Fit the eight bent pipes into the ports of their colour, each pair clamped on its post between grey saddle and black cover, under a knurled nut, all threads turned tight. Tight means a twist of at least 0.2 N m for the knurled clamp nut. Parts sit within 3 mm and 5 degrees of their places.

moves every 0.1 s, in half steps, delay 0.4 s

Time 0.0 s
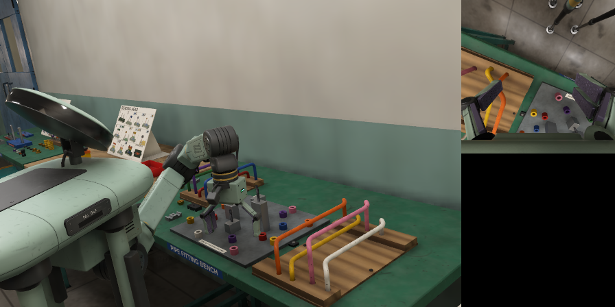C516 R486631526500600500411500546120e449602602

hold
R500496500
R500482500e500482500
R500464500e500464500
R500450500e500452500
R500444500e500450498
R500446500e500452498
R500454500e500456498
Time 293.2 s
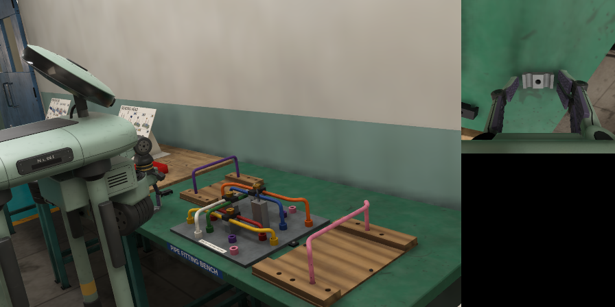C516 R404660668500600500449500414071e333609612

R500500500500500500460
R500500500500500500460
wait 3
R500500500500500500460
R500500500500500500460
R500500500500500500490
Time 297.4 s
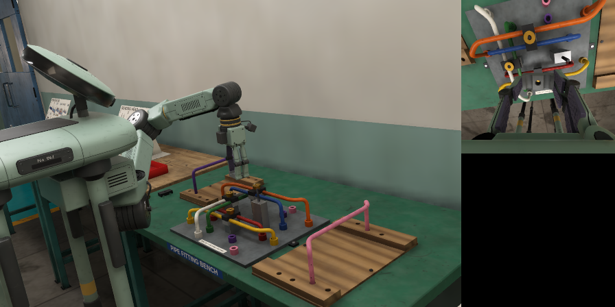C516 R495614601499600500552500415055e423578644

R504524498e515532513
R500512500e507518508
Re502508504
hold
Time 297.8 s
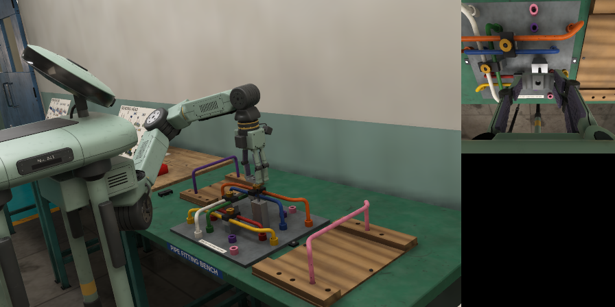C516 R504618594499600500562501422055e432579643

hold
hold
R500502500
R500506502
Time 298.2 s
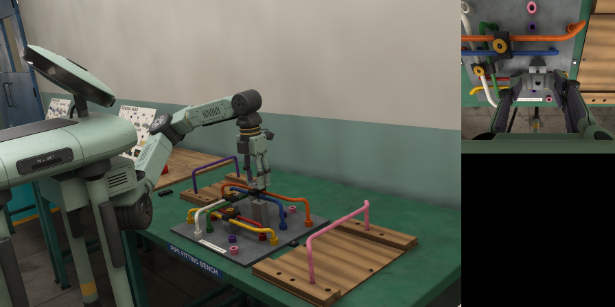C516 R505621594500600500563500422055e434584645

R498508502
R498510502
R500512500
R500512500
R500512500
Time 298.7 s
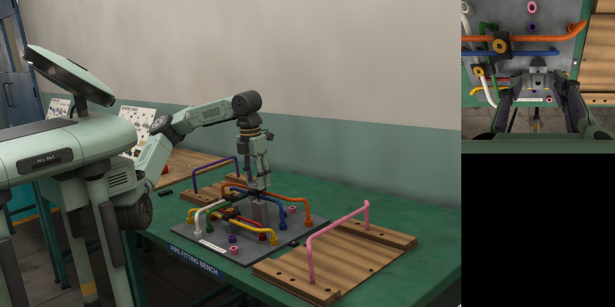C516 R505622594500600500563500422055e434584645

R500512500
R500512500
R500512500
R500512500
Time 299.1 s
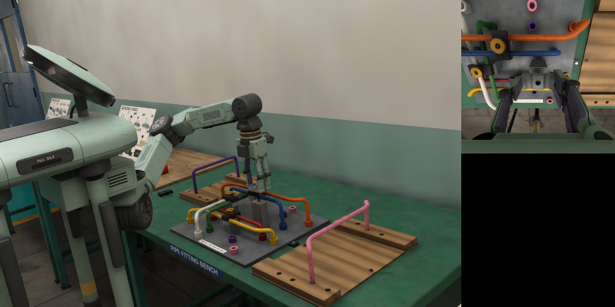C516 R505624594500600500563500422055e434585646

R500512500
R500512500
R500512500
R500512500
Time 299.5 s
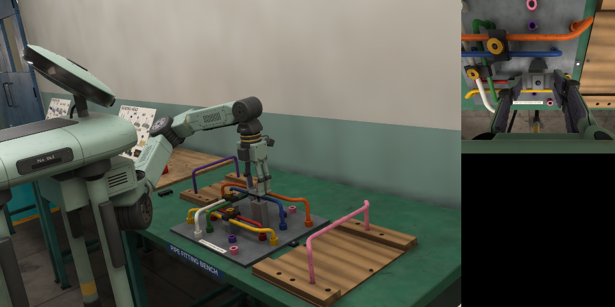C516 R505627594500600500563500422055e434586646

R500512500
R500512500
R500512500
R500510500
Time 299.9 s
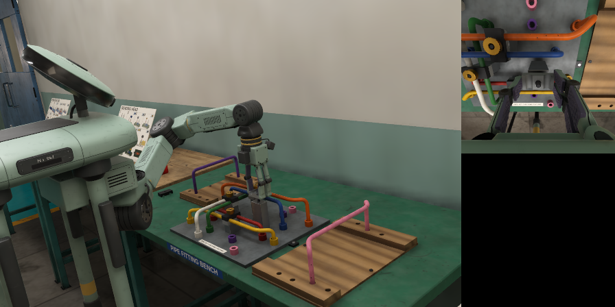C516 R505629594500600500563500422055e434587647

R500510500
R500512500
R500512500
R500508500
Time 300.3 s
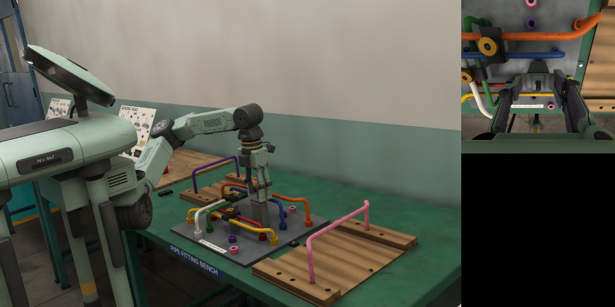C516 R505632594500600500563500422055e434588647

R500500500
hold
hold
hold
hold
